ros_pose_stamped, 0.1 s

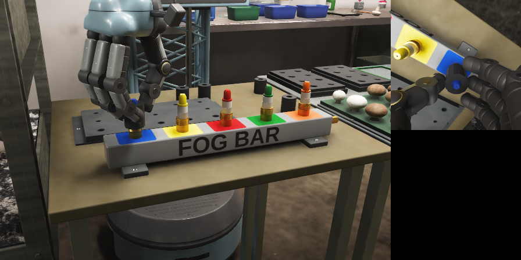R 829 -243 108, 1 -1 -100, 53 -84 1, 27, tips 0 -25 176, 30 17 177, 0 25 179, -30 19 177. Camera 1384 -299 293, -89 25 -39, 27 96 0
pose: {position: {x: 0.8288, y: -0.2435, z: 0.1085}, orientation: {x: 0.960, y: 0.278, z: 0.002, w: 0.007}}
gripper: {position: 0.0273}
thumb: {thumb_x: 0.0000, thumb_y: -0.0254, thumb_z: 0.1761}
index: {index_x: 0.0303, index_y: 0.0173, index_z: 0.1773}
middle: {middle_x: 0.0000, middle_y: 0.0252, middle_z: 0.1786}
ring: {ring_x: -0.0303, ring_y: 0.0190, ring_z: 0.1770}

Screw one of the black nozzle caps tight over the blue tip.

pose: {position: {x: 0.8270, y: -0.2458, z: 0.1063}, orientation: {x: 0.998, y: 0.055, z: -0.002, w: 0.006}}
gripper: {position: 0.0121}
thumb: {thumb_x: 0.0000, thumb_y: -0.0214, thumb_z: 0.1751}
index: {index_x: 0.0303, index_y: 0.0177, index_z: 0.1773}
middle: {middle_x: 0.0000, middle_y: 0.0173, middle_z: 0.1766}
ring: {ring_x: -0.0303, ring_y: 0.0190, ring_z: 0.1771}
